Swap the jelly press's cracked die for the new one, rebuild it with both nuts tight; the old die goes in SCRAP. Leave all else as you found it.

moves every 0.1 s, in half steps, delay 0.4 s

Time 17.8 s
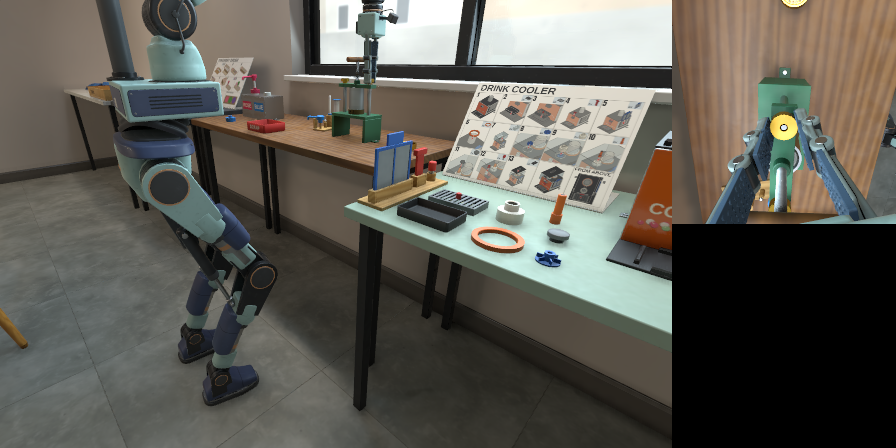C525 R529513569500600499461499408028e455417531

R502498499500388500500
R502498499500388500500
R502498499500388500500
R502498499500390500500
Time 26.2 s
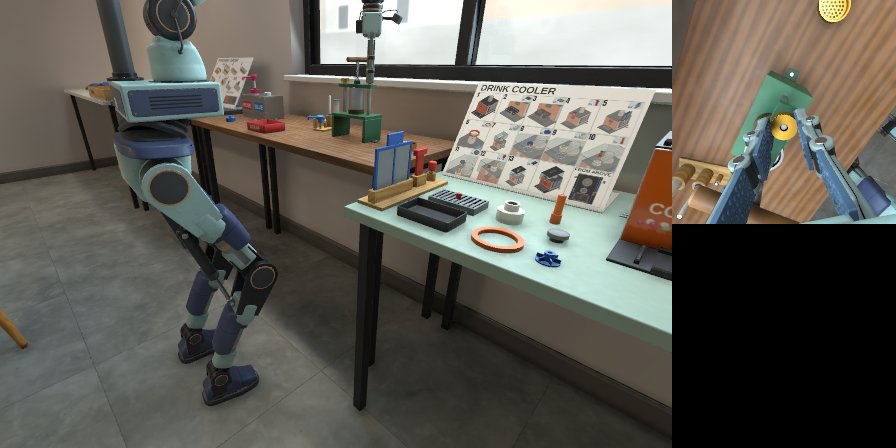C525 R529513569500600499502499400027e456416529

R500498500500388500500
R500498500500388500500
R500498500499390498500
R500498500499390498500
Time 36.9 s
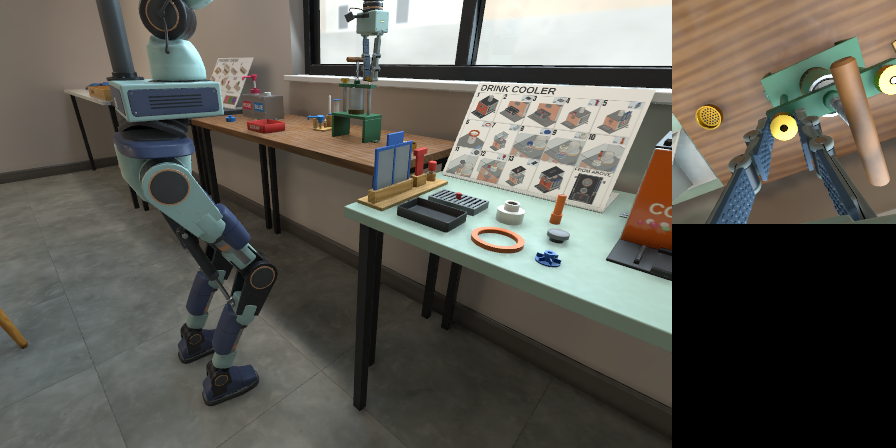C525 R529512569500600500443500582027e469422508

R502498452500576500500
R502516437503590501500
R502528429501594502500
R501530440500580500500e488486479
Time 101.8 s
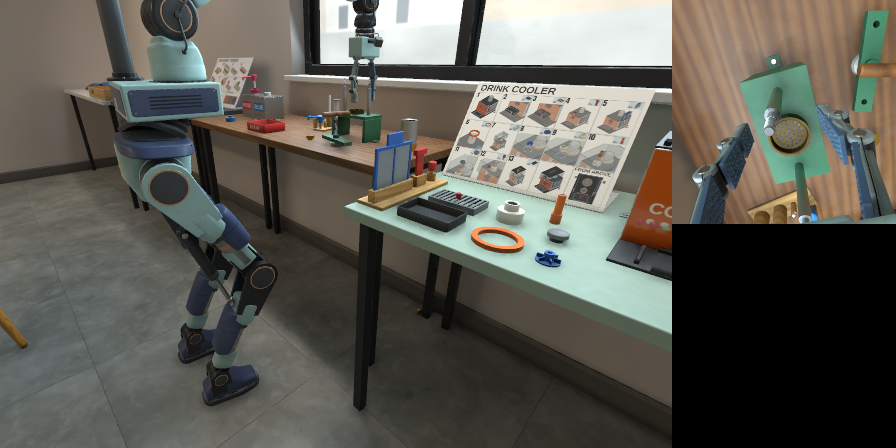C525 R523529575500600500427500431076e453420539

R500504500
R500522500
R500538500
R499540498
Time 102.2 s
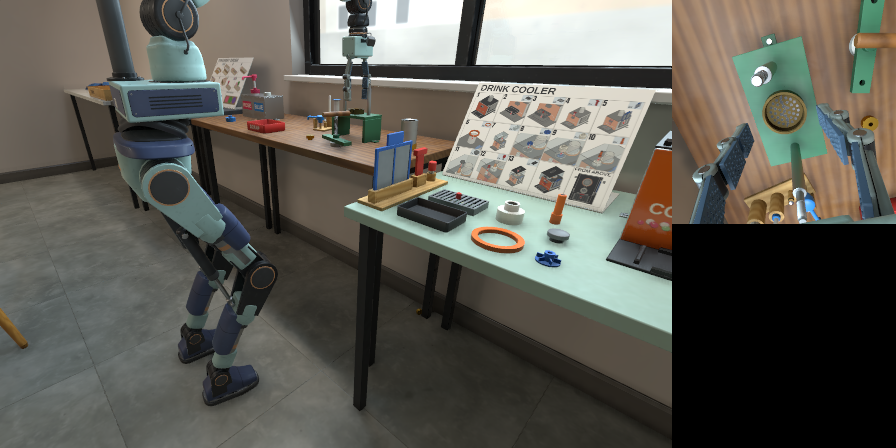C525 R519528580500600500427500432076e450419540

R499532498
R500524500
R500520500500500500460
R500512500500500500460
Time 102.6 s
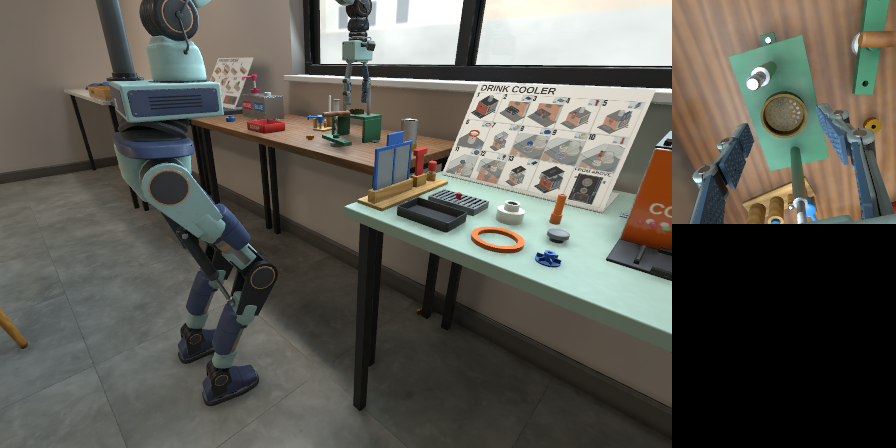C525 R519533580500600500427500431076e452421541

R500504500500500500460
R500500500500500500460
R500500500500500500490
R500500500500500500490
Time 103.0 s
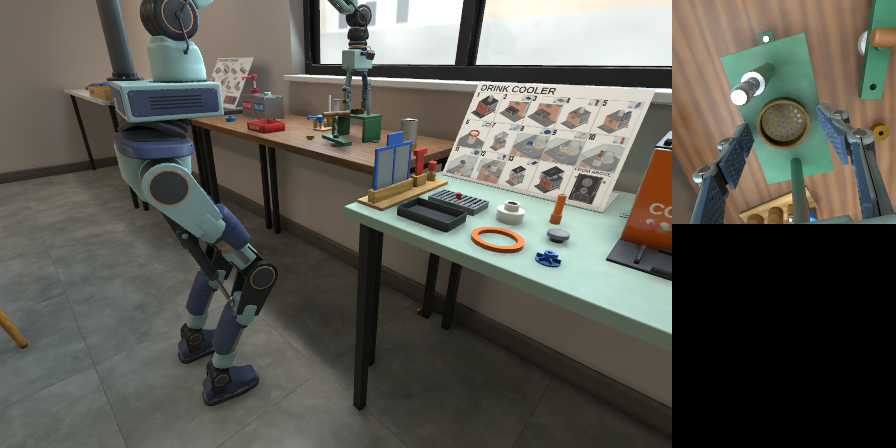C525 R519539580500600500427500431074e453424542

R500496500500500500490
R500484500
R496468495500498500500
R477462479500490500500
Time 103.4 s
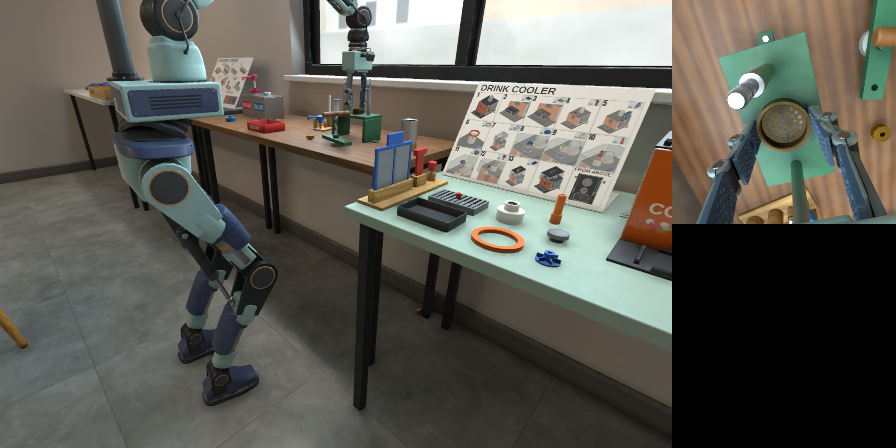C525 R519539580500600500427500431057e453424542

R456468463500480500500
R439482456500470500500
R424496462500462500500
R410506488498460501500
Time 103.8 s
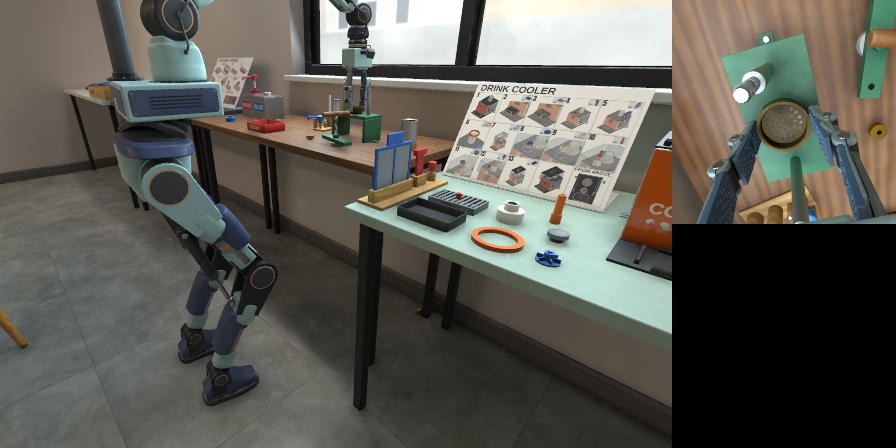C525 R519536579500600500428500431057e452422542

R401510520498460501500
R401514545498460501500
R406516556499460503500
R410516561499460503500
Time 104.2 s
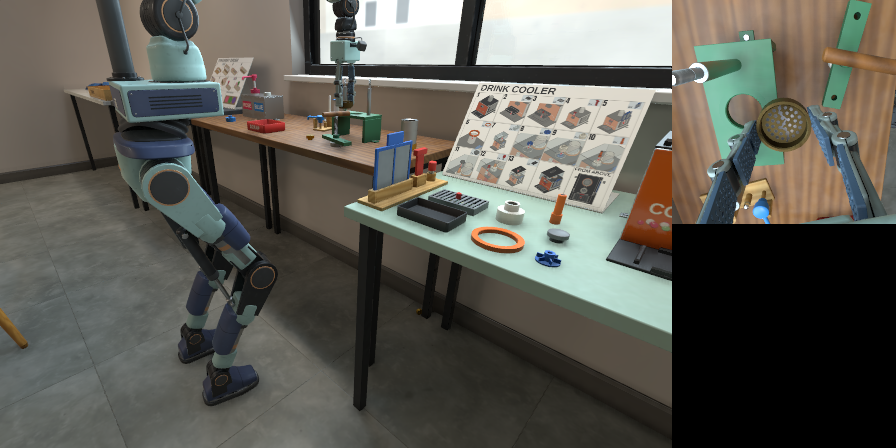C525 R506532571501600501444501417057e444410534

R409514566500460500500
R412514567500460500500
R411514565501460502500e481506524
R413516564501460502500e483508523
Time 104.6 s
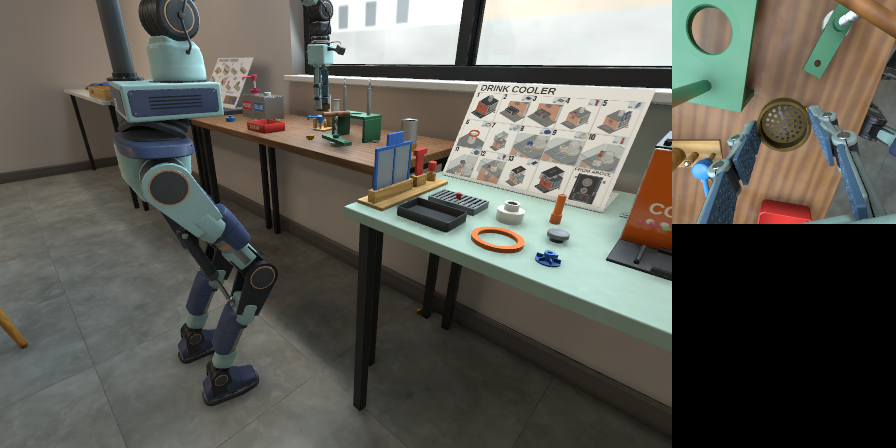C525 R485535578500600500471500404057e436406535

R413514564502462499500e481510528
R409514566502460499500e476514532
R411514565501460502500
R413516564501462502500
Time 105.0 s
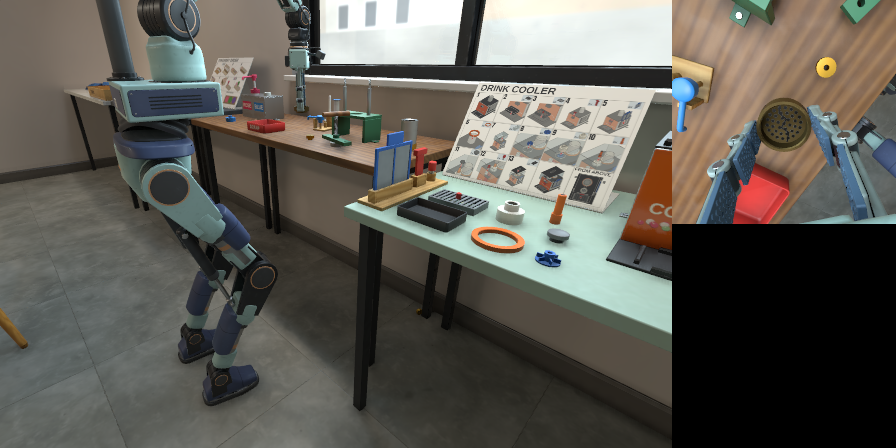C525 R466538593500600499501499400057e430407541

R413514564502464499500
R422512554502472499500
R436508545501480502500
R467504525
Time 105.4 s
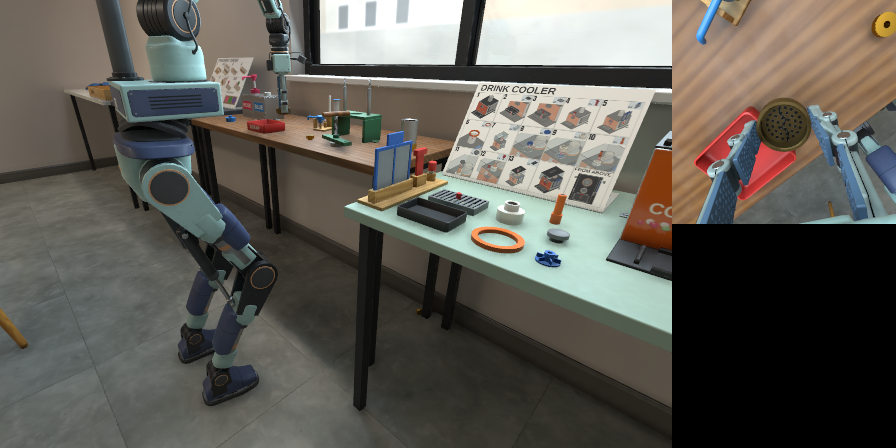C525 R447542606500600499531499405057e425410548

hold
R500500500502500499500
hold
hold
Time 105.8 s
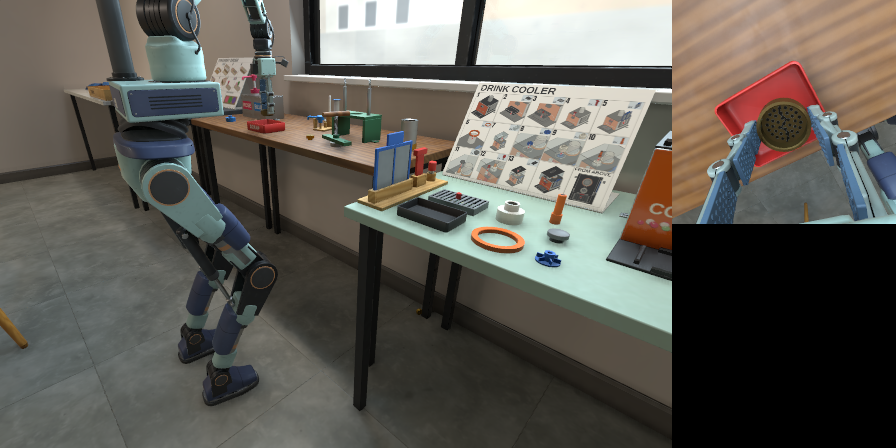C525 R430545619500600500551500414057e420414555

R498528501
R496558501
R497562503
R499546503500500500500
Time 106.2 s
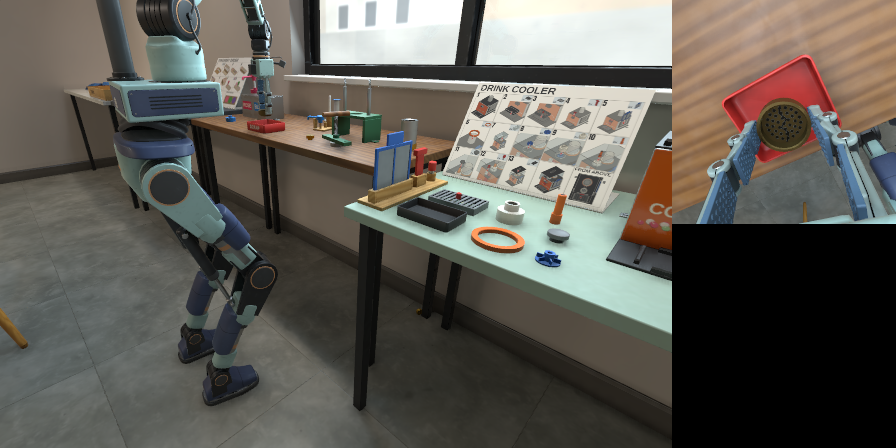C525 R429545620500600500552500414057e419415556

R500532500
R499524498
R500510500
hold
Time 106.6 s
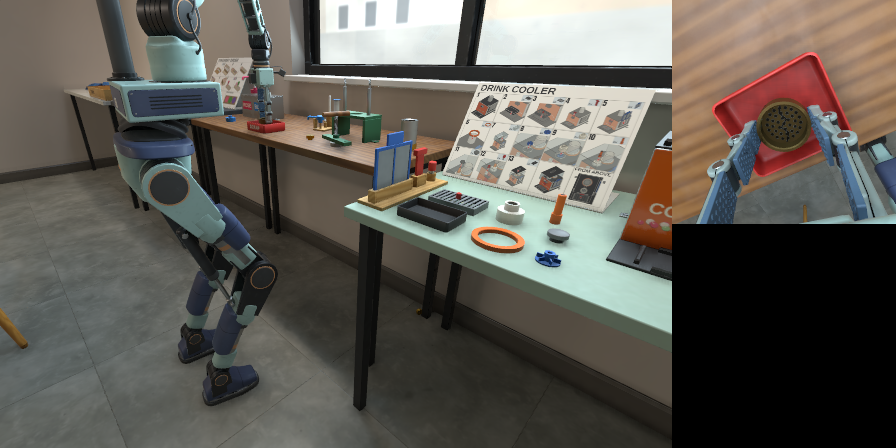C525 R428555620500600500552500414057e420420561

hold
R499502498
R499500498500500500513
hold
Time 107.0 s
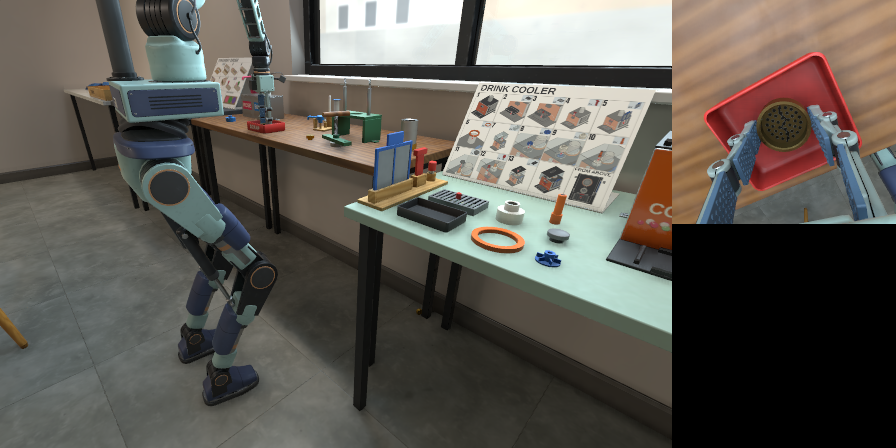C525 R428559620500600500552500414057e420423563

hold
hold
R500494500
R500476500
R502454499
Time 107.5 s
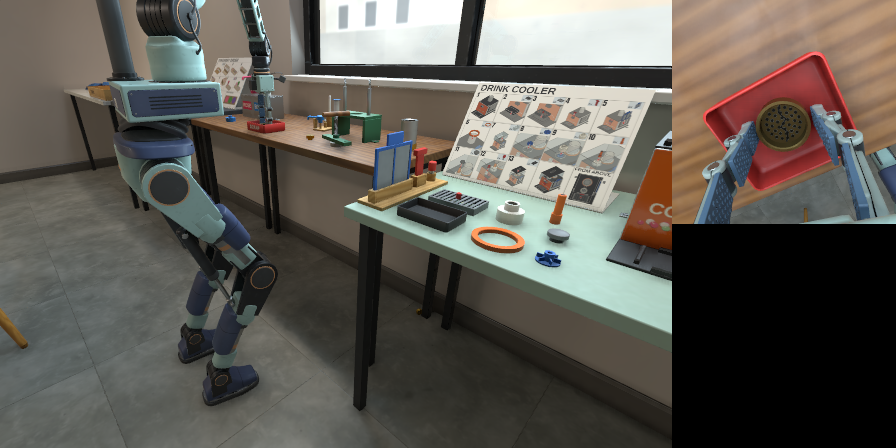C525 R428559620500600500552500414069e420423563

R507434495
R516424490
R538422475
R560426461
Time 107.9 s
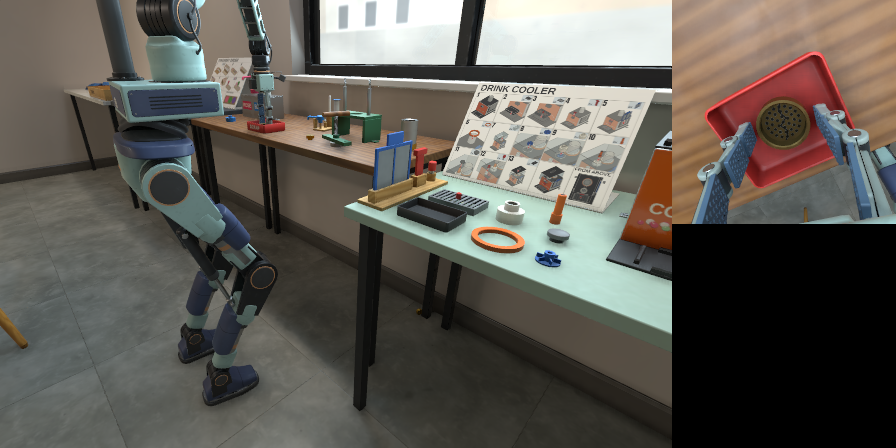C525 R428557620500600500552500414070e420421562

R577440448
R584456444
R589466442
R589470442498500501508
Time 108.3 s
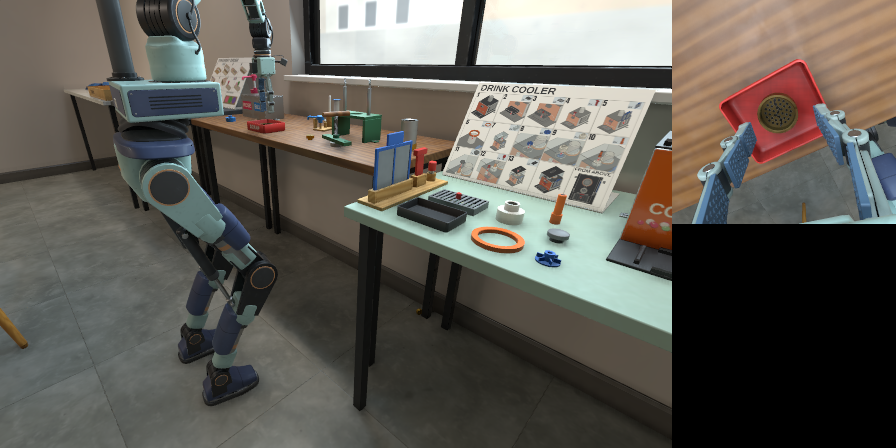C525 R432542618500600500552500414070e420412553

R591472441
R591472441
R592472438499504498500
R591472441499508498500
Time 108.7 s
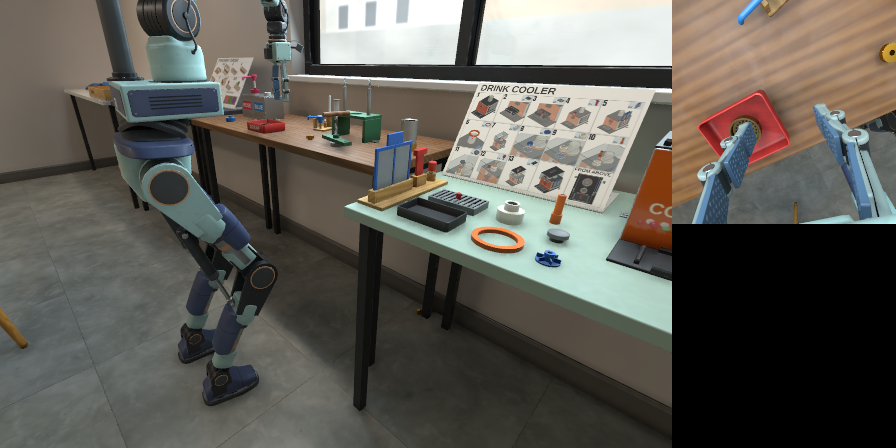C525 R450531606500600501552501414070e426405541

R591472441500518500500
R591472441500528500500
R592472438499532498500
R590472439497534499500
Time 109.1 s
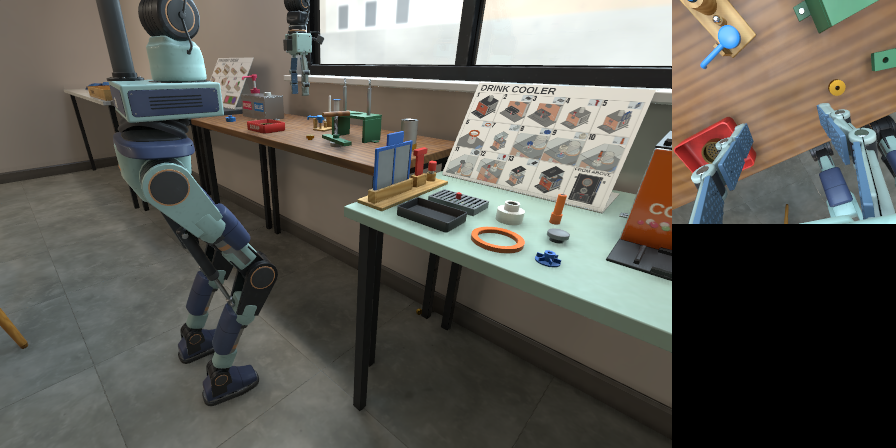C525 R469525593500600500551500414078e431402533

R590472439498534501500
R591472441500534500500
R591472441500534500500
R590470439499534498500
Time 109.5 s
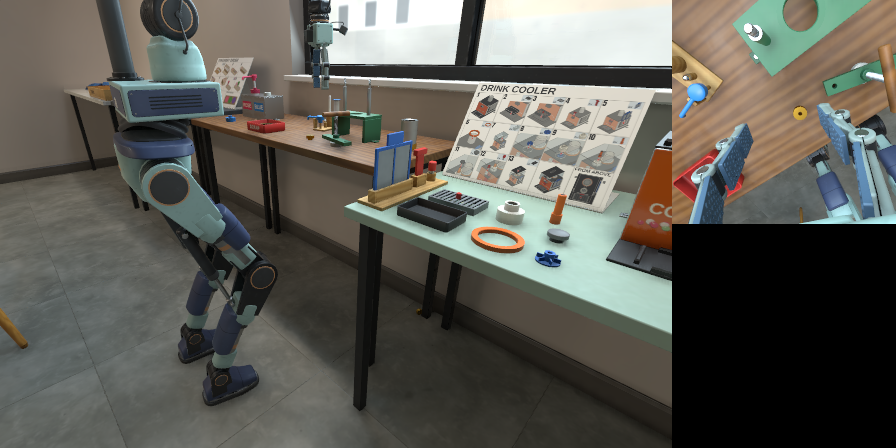C525 R489518580500600501535501406078e436402527

R589472442499534498500
R591472441500534500500
R590474439500534500500
R589474440499534498500
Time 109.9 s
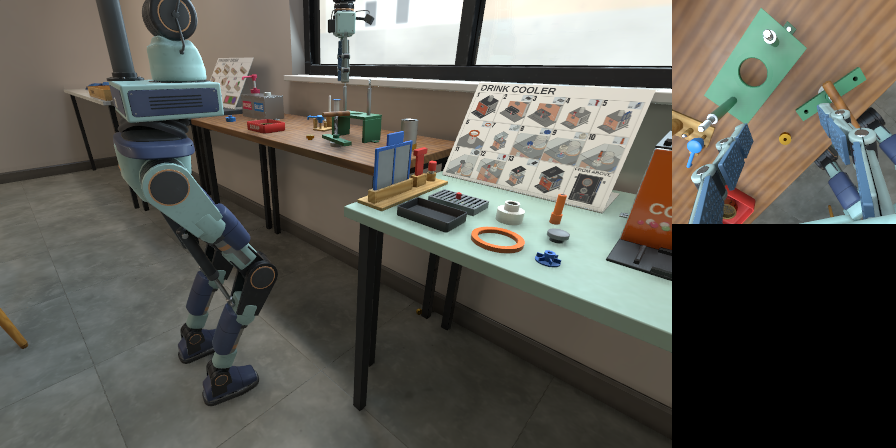C525 R509512567499600500509500400078e443404524

R590472439499534498500
R591476441500534500500
R591496441500534500500
R582518446499534498500
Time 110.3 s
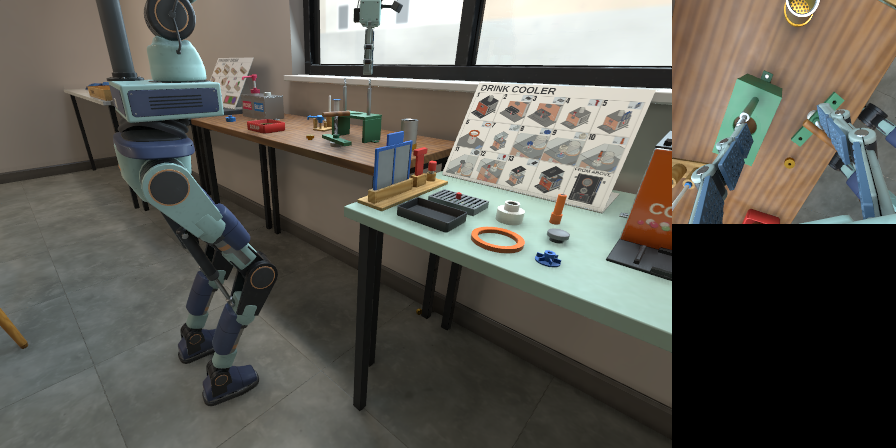C525 R529506554499600500483500401078e452409521

R564552459499534498500
R547582470499534498500
R526602484499534498500
R511606494501530497500
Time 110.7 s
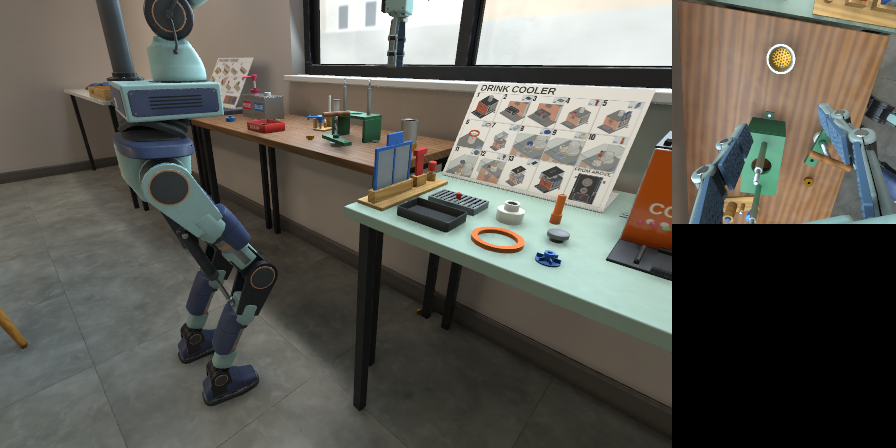C525 R548502540499600500458500409078e464420519

R503598501501524497500
R501578502500516500500
R500542500500508500500
R500512500
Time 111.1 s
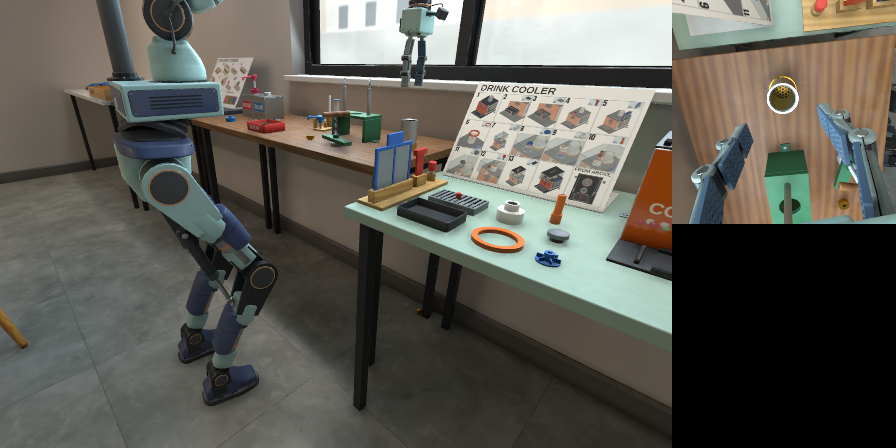C525 R559517533499600500437499423078e474433518

hold
hold
R500530500
R500562500
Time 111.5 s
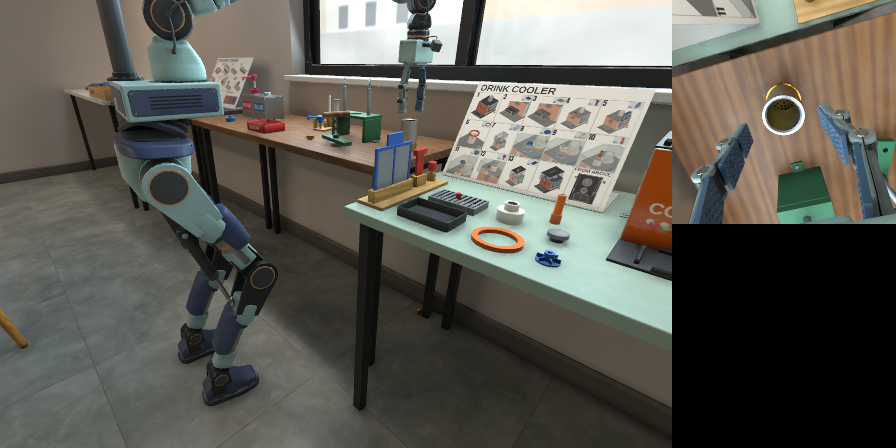C525 R559534533499600500427499432078e476438519

R500588500
R500588500
R500574500
R501556502
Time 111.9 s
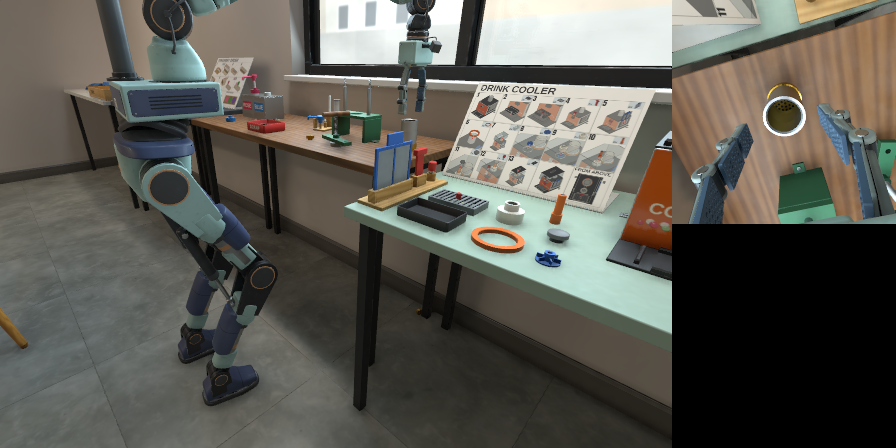C525 R559536534500600500427500432078e477439520

R501538502
R500528500
R500514500
hold
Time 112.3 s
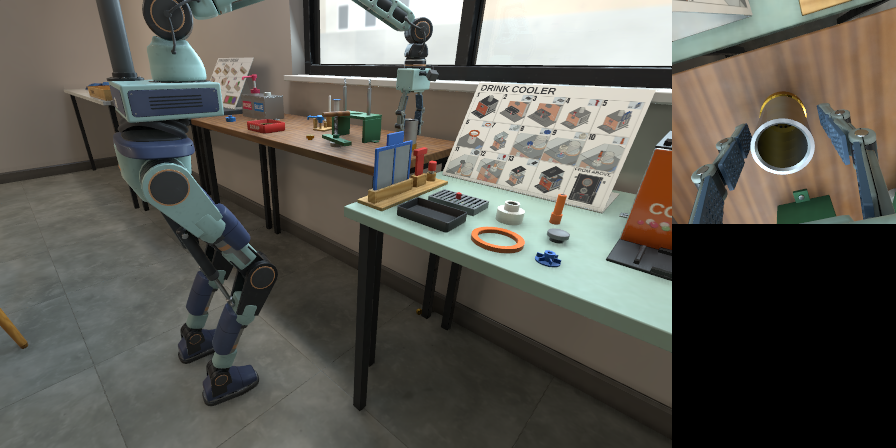C525 R559554533499600500427499432078e480448521

hold
R500498500500500500460
R500500500500500500460
R502500499500500500460
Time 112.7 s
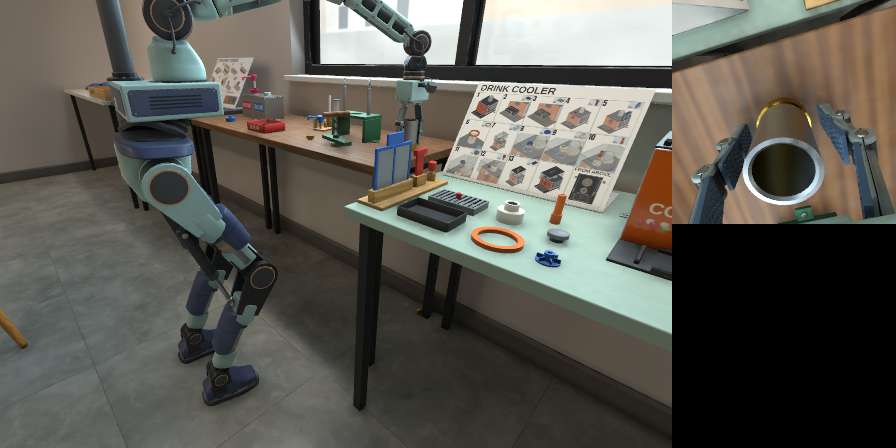C525 R559560534500600500427500432078e481451521

R500500500500500500460
R500500500500500500460
R500500500500500500490
R500496500500500500490
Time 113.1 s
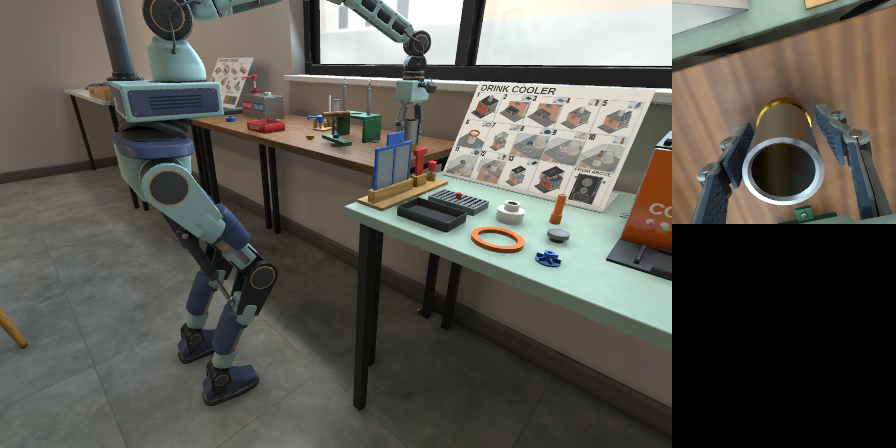C525 R559560534500600500427500432066e481451521

R500476500500500500490
R500450500
R500414500
R500392500
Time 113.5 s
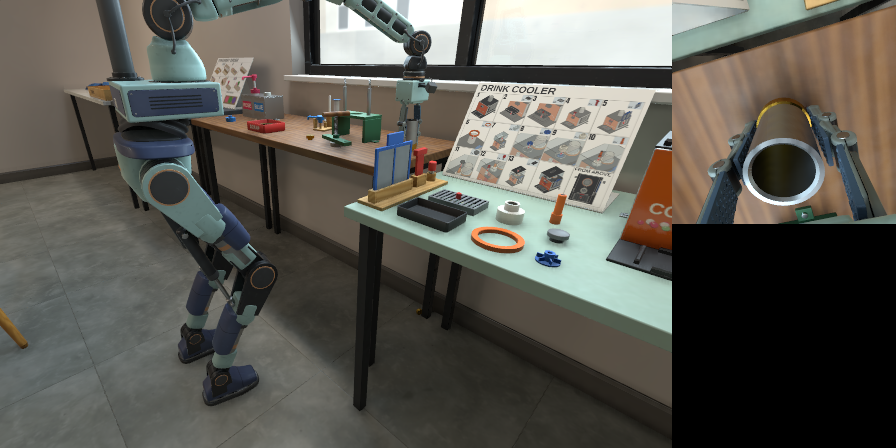C525 R559560534500600500427500432056e481451521

R500382500
R498384501
R492386507
R484390519
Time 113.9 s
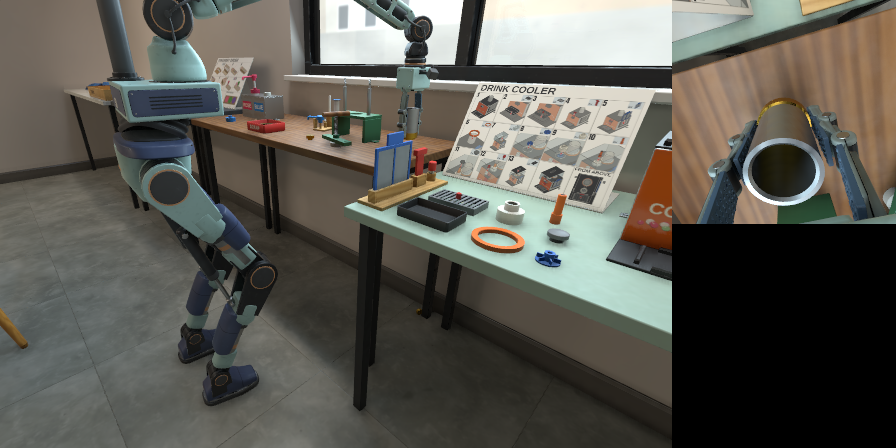C525 R559548534500600500427500432056e479446520

R468400535
R457414550
R443430564
R435446573
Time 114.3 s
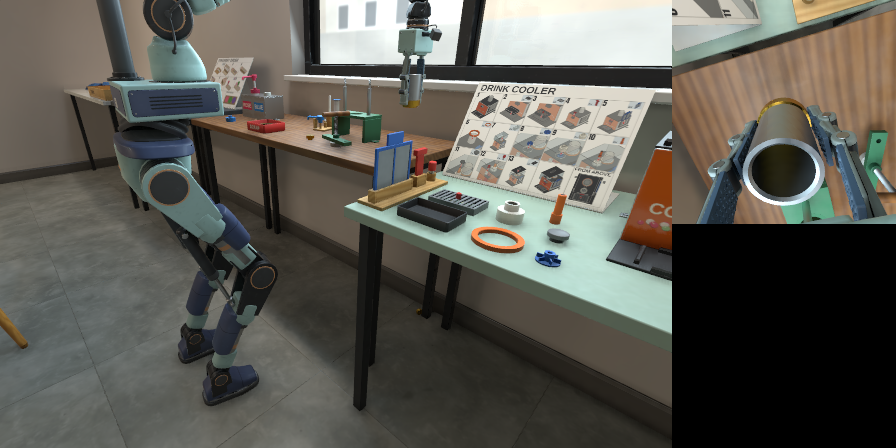C525 R558524535500600500427500432056e474435519

R431462579
R432468581
R428472582
R429476579
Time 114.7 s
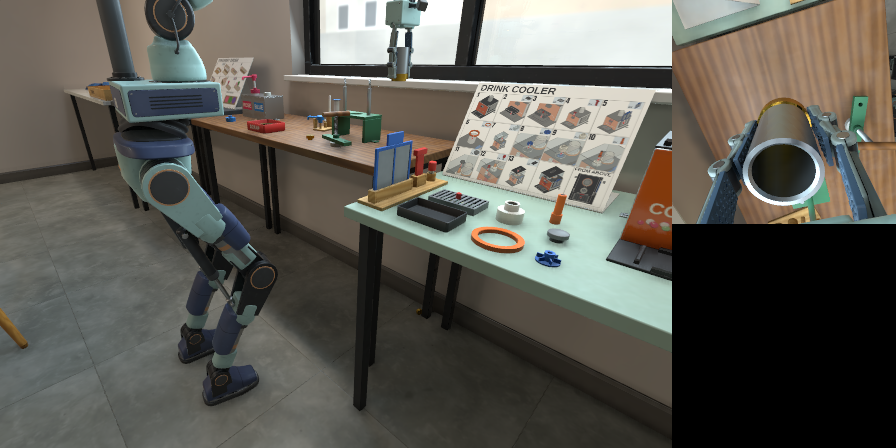C525 R548507546500600500427500432056e465423523

R431494579
R436518575
R451550557
R465578538
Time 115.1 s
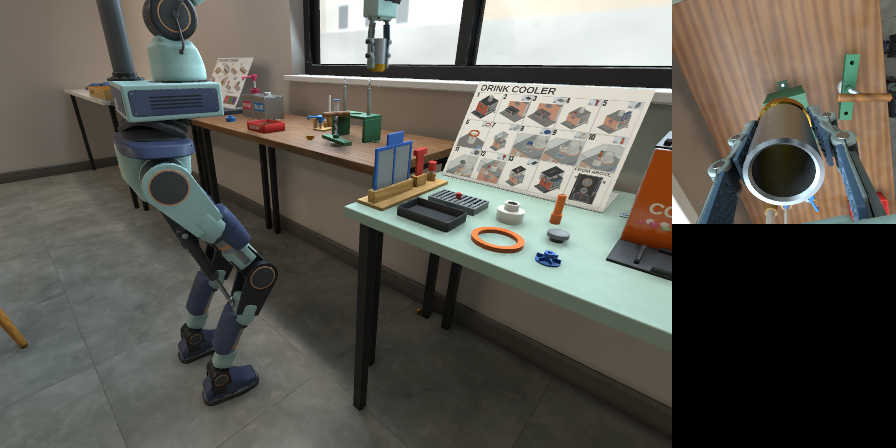C525 R533501564500600500427500432056e454415529

R484596519e514522516
R495602508
R500590500
R499572498
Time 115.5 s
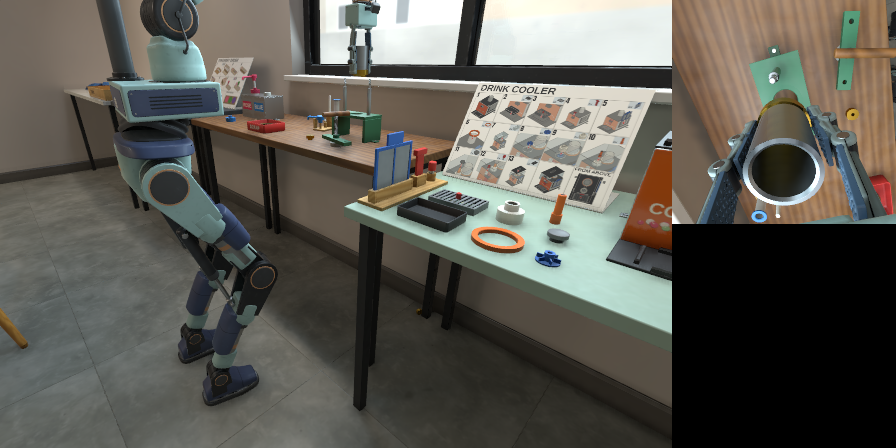C525 R520509578500600499427500432056e447413535

R499538498
hold
R500494500
hold
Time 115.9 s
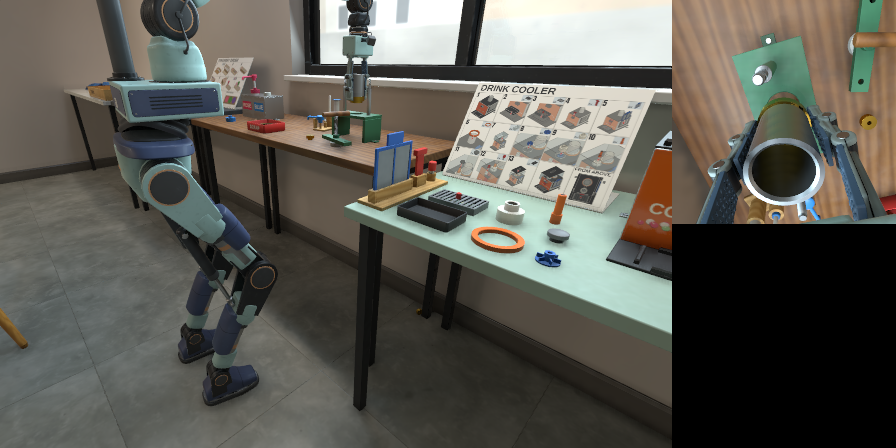C525 R519530580500600500427500432056e451419539

R500498500
R499512498
R499524498
R500526500
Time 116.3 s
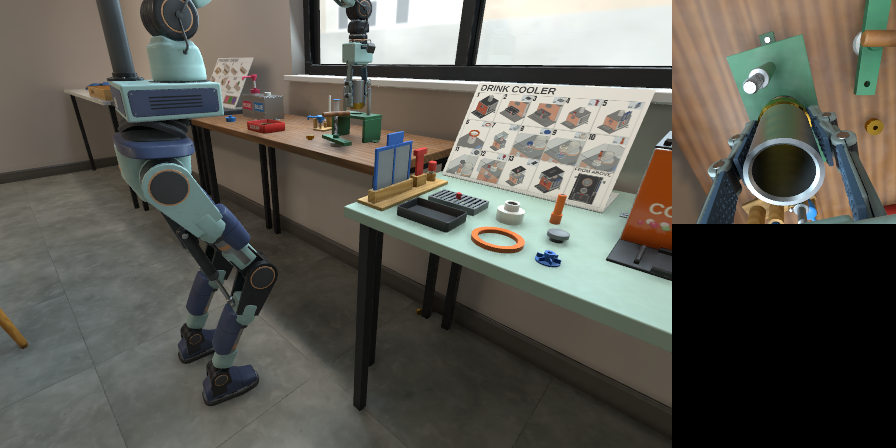C525 R519533580500600500427500432056e452421540

R500518500
R500506500
hold
hold
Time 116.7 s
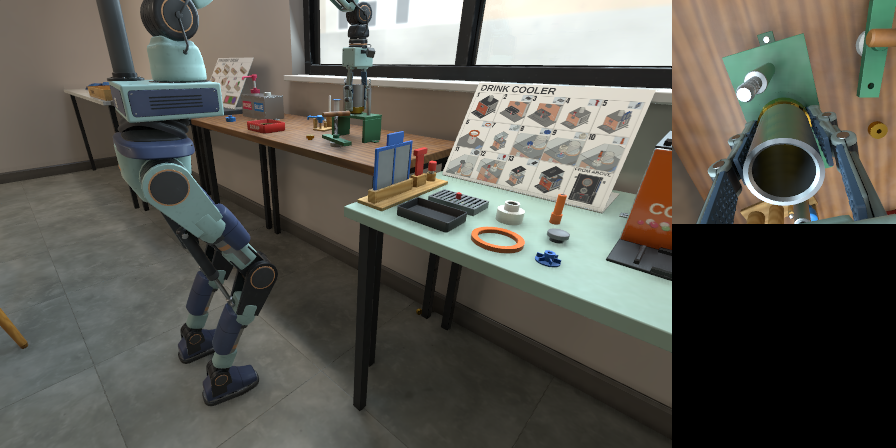C525 R519537580500600500427500432056e453422541

R500504500500500500520
hold
hold
hold
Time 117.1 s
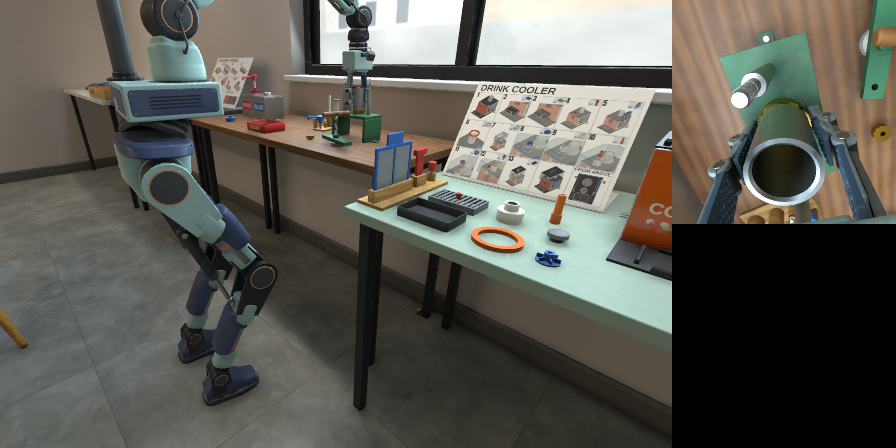C525 R519539580500600500427500432056e454424541

hold
hold
R500488500
R500468500
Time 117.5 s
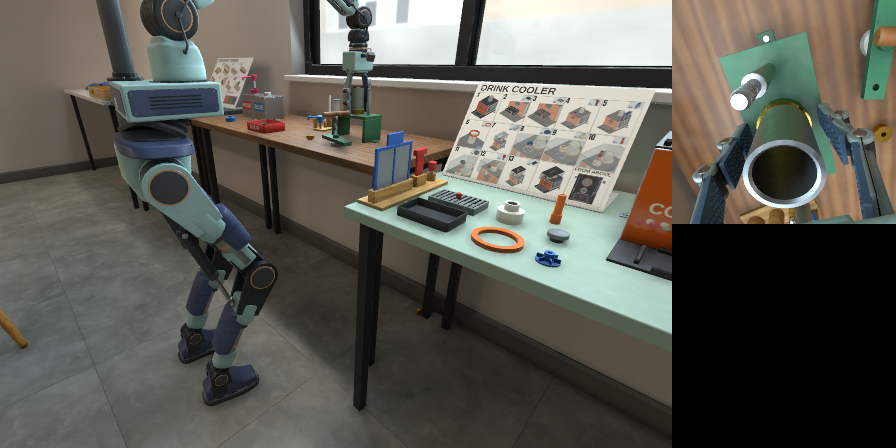C525 R519539580500600500427500432076e454424542

R500448500500498500500
R499440498500494500500
R499428496500480500500
R495416491500462500500
R488416479500448500500
